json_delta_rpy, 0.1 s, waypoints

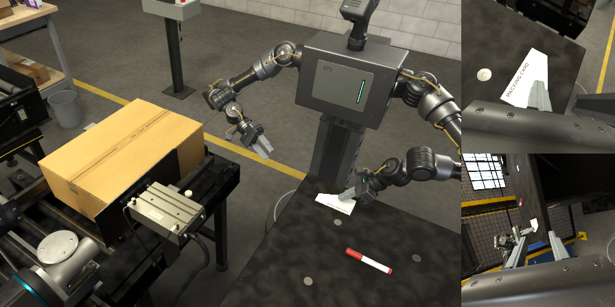R 444 -138 1032, 27 88 -38, -2 -39 -92, 43. L 442 167 966, 18 -61 -77, -96 -28 0, 0. Camera 1334 270 1888, -63 -41 -66, -54 84 0

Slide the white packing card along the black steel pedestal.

{"right": {"position": {"x": -8.9, "y": 33.8, "z": -32.5}, "rotation": {"roll": 10.7, "pitch": 2.2, "yaw": 2.9}}, "left": {"position": {"x": -8.1, "y": -40.2, "z": -3.1}, "rotation": {"roll": 0.1, "pitch": 0.3, "yaw": -0.2}}}
